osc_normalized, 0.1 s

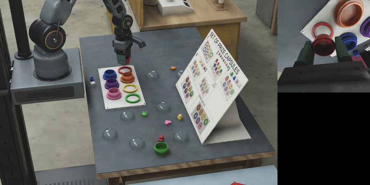R 379 167 70, 0 -1 -100, -50 -86 0, 51. Base. Camera 171 -1670 1084, 12 83 -55, 99 -16 -2

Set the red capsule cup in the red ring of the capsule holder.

[0.000, 0.000, 0.000, 0.000, 0.000, 0.000, -0.04, 0.000, 0.000, 0.000]
